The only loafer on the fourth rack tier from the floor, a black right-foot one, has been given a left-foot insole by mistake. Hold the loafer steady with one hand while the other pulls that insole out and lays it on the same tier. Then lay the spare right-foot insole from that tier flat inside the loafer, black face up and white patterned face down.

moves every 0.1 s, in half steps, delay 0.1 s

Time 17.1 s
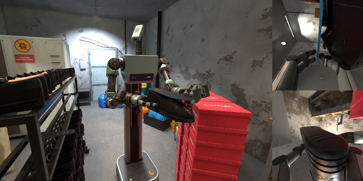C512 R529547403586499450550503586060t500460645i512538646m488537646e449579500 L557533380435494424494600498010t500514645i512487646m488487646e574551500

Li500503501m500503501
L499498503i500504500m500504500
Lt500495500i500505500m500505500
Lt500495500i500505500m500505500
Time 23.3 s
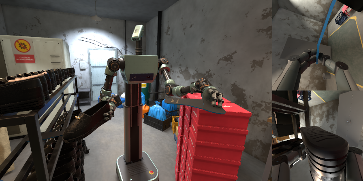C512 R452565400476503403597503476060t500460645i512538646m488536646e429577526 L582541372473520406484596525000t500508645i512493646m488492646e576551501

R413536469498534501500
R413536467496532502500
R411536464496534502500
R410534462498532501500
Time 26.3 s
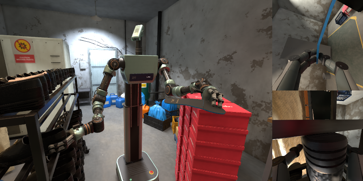C512 R403591382426505433567500426081t500450645i512548647m488548646e425573497 L582541372473520406484596525000t500508645i512493646m488492646e575551501

R539496528m500506500
R550494537t500498500
R553492539
R559492541498498496500t500515500i500491500m500490500
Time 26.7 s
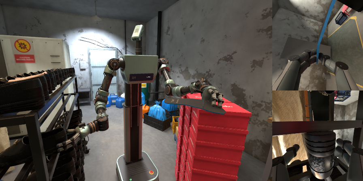C512 R411590387426506433567500426099t500442645i512558647m488558646e431576503 L582541372473520406484596525000t500508645i512493646m488492646e575552501

R563488542498494492500t500514500i500488500m500487500
R569482536500488480500i500488500m500487500
R576476527500480467500i500488500m500487500
R577470515500472461500i500488500m500487500
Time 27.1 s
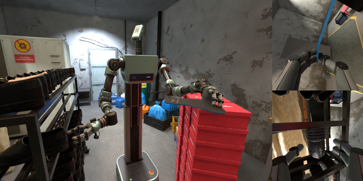C512 R426588395432513428572492431075t500455645i512547647m488546646e435579512 L582541372473520406484596525000t500508645i512493646m488492646e575551501

R576468503499468459500t500502500i500488500m500488500
R578466493501466458500t500506500i500488500m500488500
R585464488500464456500t500509500i500488500m500488500
R592460489501462453500t500512500i500488500m500490500
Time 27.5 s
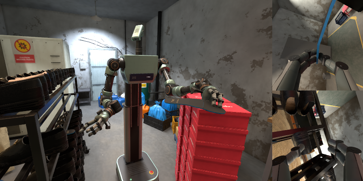C512 R443582395458531415580468449057t500458645i512533647m488532646e434579515 L582541372473520406484596525000t500508645i512493646m488492646e576551501

R593458492501462453500t500512500i500495500m500495500
R595458496501460453500t500512500i500495500m500496500
R597458500503460454500t500503499i500497499m500497499
R593460501504460456500t500512497i500488497m500488497
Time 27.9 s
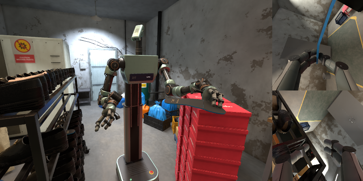C512 R465574393495540408576442471035t500472645i512524647m488524646e429577511 L582541372473520406484596525000t500508645i512493646m488492646e576551501

R594458503506460455500t500502500i500499500m500499500
R589458503506460455500t500512497i500493498m500493498
R583458504506462455500t500499502i500505502m500505502
R579458504506464455500i500504501
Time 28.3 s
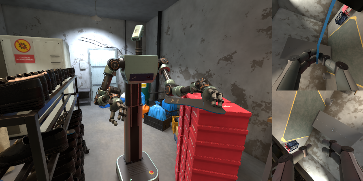C512 R485565393534538414559420488021t500480644i512518645m488518645e424574503 L582541372473520406484596525000t500508645i512493646m488492646e576551501

R578456506508464455500
R578452506509464452500
R574452508509466452500t500499500
R570452510509468452500
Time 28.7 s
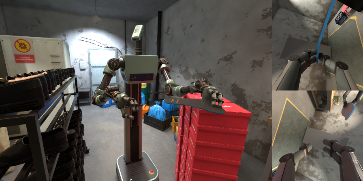C512 R503555395566526429531405494029t500477646i512523646m488522647e426573497 L582541372473520406484596525000t500508645i512493646m488492646e575551501

R563456513510470454500
R558456515510472454500
R554456517510474454500
R546462514507478462500
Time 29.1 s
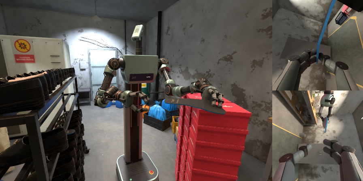C512 R516545397584504446499400491030t500476646i512523646m488522647e434574494 L582541372473520406484596525000t500508645i512493646m488492646e575552501

R531472510504486476500
R515484509503492488500
hold
hold
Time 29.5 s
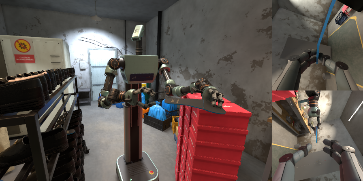C512 R522540399588492454484402486030t500476646i512523646m488522647e438575493 L582541372473520406484596525000t500508645i512493646m488492646e575552501

R499498503
hold
R503498503
R508500503
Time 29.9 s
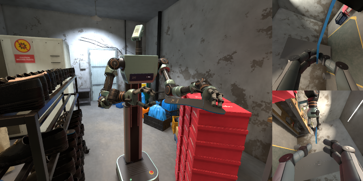C512 R522540399588492454484402486030t500476646i512523646m488522647e438575493 L582541372473520406484596525000t500508645i512493646m488492646e575552501

R519500498497502499500
R532500494496502500500
R542500490496502500500
R545496484
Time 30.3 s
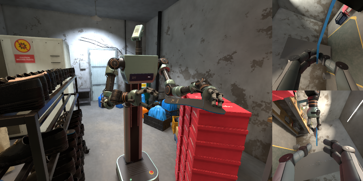C512 R528541397588490453483402489030t500476646i512523646m488522647e447576492 L582541372473520406484596525000t500508645i512493646m488492646e575552501

R542494481t500501500m500499500
R536494483t500509497i500494498m500493498
R524496491t500504500i500497500m500496500
R514496496t500508498i500494499m500494499
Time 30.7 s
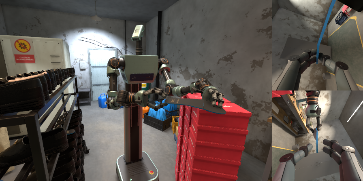C512 R536540393588490453483402489021t500481644i512520646m488518646e457576490 L582541372473520406484596525000t500508645i512493646m488492646e575552501

Rt500517493i500487496m500487495
R501496502t500501500i500499500m500498500
Rt500506498i500495498m500494498
Rt500511496i500490497m500489497
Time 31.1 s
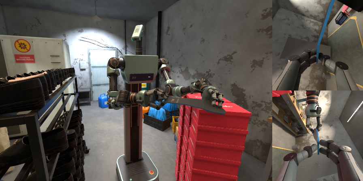C512 R536540393588490453483402489008t500488642i512514644m488512645e458575489 L582541372473520406484596525000t500508645i512493646m488492646e575552501

Rt500524487i500480492m500480491
Rt500492504i500504503m500506503
R499498503t500501501i500500501m500498500
Rt500512494i500491496m500489495
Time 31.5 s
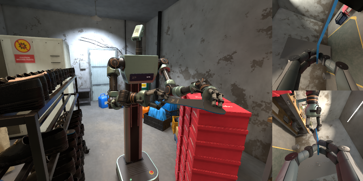C512 R536540393588490453483402489004t500490643i512511645m488510645e458575489 L582541372473520406484596525000t500508645i512493646m488492646e575552501

Rt500525485i500480491m500479490
Ri500481491
hold
Rt500522486m500481490
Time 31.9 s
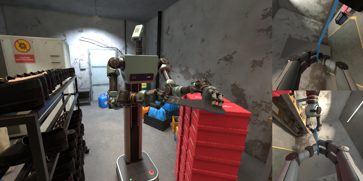C512 R536540393588490453483402489000t500494642i512509644m488508644e458575489 L582541372473520406484596525000t500508645i512493646m488492646e575552501

hold
Lt500489495i500509496m500510496
Lt500496499i500503499m500503499
Lt500501500i500499500m500499500
Lt500502500i500498500m500498500
Lt500503500i500496500m500497500
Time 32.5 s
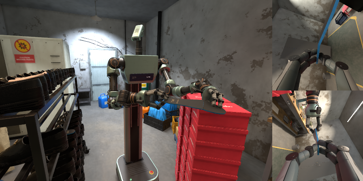C512 R536540393588490453483402489000t500494642i512509644m488508644e458575489 L582541372473520406484596525002t500510646i512492646m488491647e575552501

Lt500504500i500495500m500496500
Lt500513499i500488500m500488499
Lt500520499i500481500m500481499
Lt500519500i500481500m500481500
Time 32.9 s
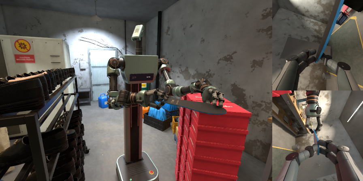C512 R536540393588490453483402489000t500494642i512509644m488508644e458575489 L582541372473520406484596525017t500518646i512484646m488484646e575552501

Li500486500
hold
hold
hold
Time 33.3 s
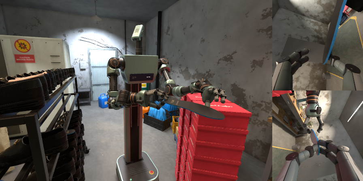C512 R536540393588490453483402489000t500494642i512509644m488508644e458575489 L582541372473520406484596525048t500533646i512468646m488468647e575552501

hold
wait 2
Rt500521487i500481490m500480490 L501498506
L504494518
R497498503500502500500 L508492532
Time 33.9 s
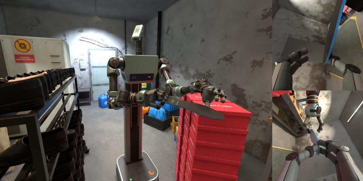C512 R536540392588490453483402489000t500494642i512509644m488508644e458575489 L582541373473520406484596525049t500534646i512467646m488467647e575553502

R486500508501508502500 L512488545
R470504516500514504500 L514488555
R448508526501526506500 L515486557
R425514534502538508500 L513488551
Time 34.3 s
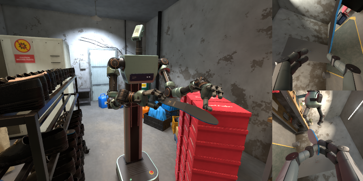C512 R530542395582493443485402490000t500494642i512509644m488508644e454578496 L585539383473520406484595525049t500534646i512467646m488467647e576559508

R413518540502542508500 L509490538
R407522542499542507500 L505494524
R409522542498540505500 L502496510
R414520537498538505500
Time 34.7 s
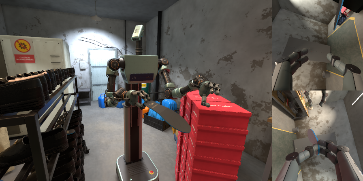C512 R511546403562497422488401494000t500494642i512509644m488508644e443580514 L587537389473520406483596525049t500534646i512467646m488467647e578561511

R420518532498536505500
R427518527496532506500
R430518525497528508500
R433516526497528508500
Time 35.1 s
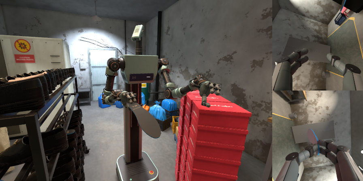C512 R496550408545498411491400498000t500494642i512509644m488508644e436579525 L587537389473520406484596525049t500534646i512467646m488467647e578561511

R435514525496526506500
R439514526496526506500
R443514528496524506500
R443514530495524504500
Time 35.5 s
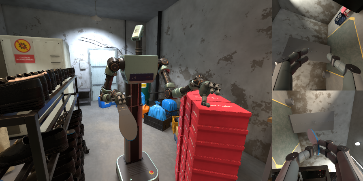C512 R481554414526498403497400501000t500494642i512509644m488508644e427575538 L587537389473520406484596525049t500534646i512467646m488467647e578561511

R445514534495524504500
R447514538495522504500
R443514544495524504500
R441514549494524505500
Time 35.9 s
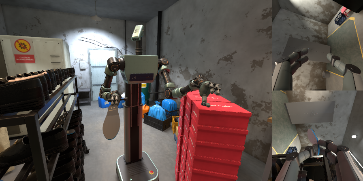C512 R469557421510496401501400504000t500494642i512509644m488508644e424570549 L587537389473520406484596525049t500534646i512467646m488467647e578561511

R438516557493526503500
R437518564493526503500t500521488i500480490m500480489
R432520568495528504500
R429520570494530505500
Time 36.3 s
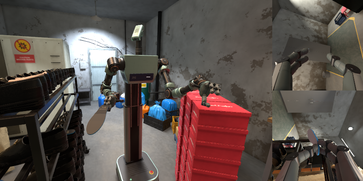C512 R456561433494493400504400507000t500494642i512509644m488508644e424563560 L587537389473520406484596525049t500534646i512467646m488467647e578561511

R426522569493534503500
R424526565493536503500
R418530555492540502500
R413536546493544499500
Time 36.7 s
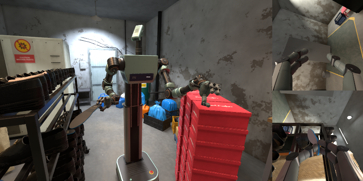C512 R437568448466487407510401510000t500494642i512509644m488508644e425554572 L587537389473519406484596525049t500534646i512467646m488467647e578561511

R413542531494548496500
R409548517494550496500
R409548504495552498500
R410550495497552497500
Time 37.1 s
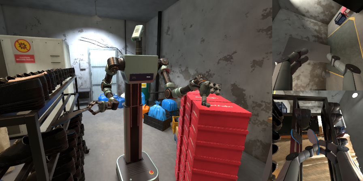C512 R417577453436484425512401511000t500494642i512509644m488508644e422560564 L587537389473520406484596525049t500534646i512467646m488467647e578561511

R408550487498554496500
R411548483499554498500
R422546487499548498500
R435544492499538498500
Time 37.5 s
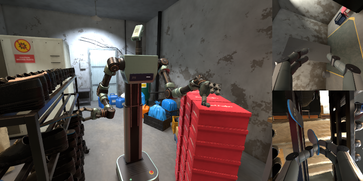C512 R400586451415483450515401509000t500494642i512509644m488508644e418566549 L587537388473520406484596525049t500534646i512467646m488467647e578561511

R457540498502526499500
R482538499502512499500
R496536502
R501532502
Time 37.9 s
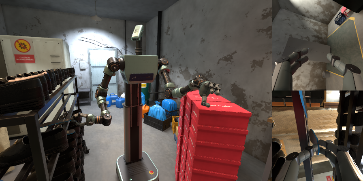C512 R392597451408483464516401506000t500494642i512509644m488508644e419571538 L586537388473520406484596525049t500534646i512467646m488467647e578561511

R501522502
R500512500
R500504500
hold
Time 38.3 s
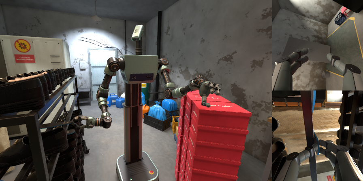C512 R392600450408483464515401506000t500494642i512509644m488508644e421572537 L587537388473520406484596525049t500534646i512467646m488467647e578561511

hold
Rt500516492i500485493m500484492
Rt500505498i500495498m500494498
Rt500499500i500501500m500501500
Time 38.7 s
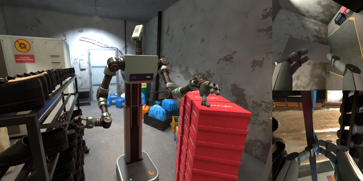C512 R392600450408484464515401506000t500493643i512509645m488508645e421572537 L587537389473520406484596525049t500534646i512467646m488467647e578561511

Rt500498500i500502500m500502500
Ri500502500
hold
hold
